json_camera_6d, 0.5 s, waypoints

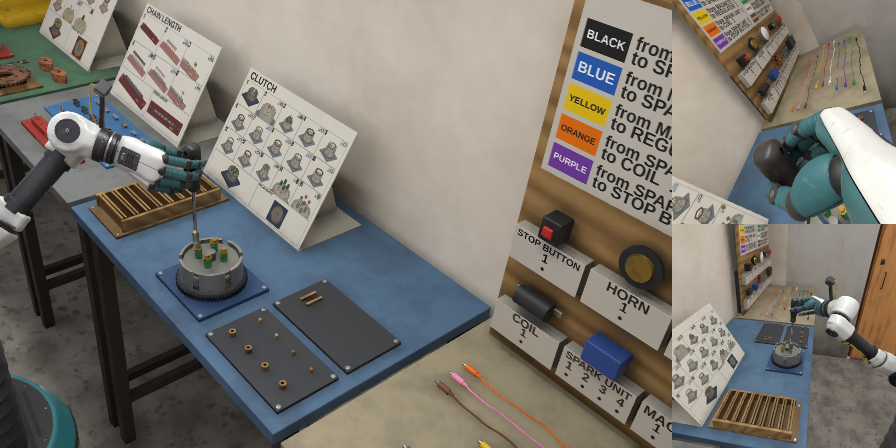R -273 -118 1369, 72 4 69, 59 49 -64, 25, tips 15 27 124, 21 66 125, 4 68 126, -12 65 121, -28 64 109. Base. Camera 1852, 7 -82 -57
{"arm": {"position": [-0.273, -0.118, 1.369], "rotation": [0.364, -0.870, -0.331, 0.586, 0.491, -0.645], "gripper": 0.025, "thumb": [0.015, 0.027, 0.124], "index": [0.021, 0.066, 0.125], "middle": [0.004, 0.068, 0.126], "ring": [-0.012, 0.065, 0.121], "little": [-0.028, 0.064, 0.109]}, "base": [0.000, 0.000, 0.000]}

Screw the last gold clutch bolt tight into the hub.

{"arm": {"position": [-0.271, -0.115, 1.373], "rotation": [0.343, -0.897, -0.281, 0.608, 0.439, -0.662], "gripper": 0.011, "thumb": [0.015, 0.055, 0.114], "index": [0.021, 0.049, 0.119], "middle": [0.004, 0.058, 0.122], "ring": [-0.011, 0.060, 0.120], "little": [-0.027, 0.064, 0.109]}, "base": [0.000, 0.001, -0.001]}
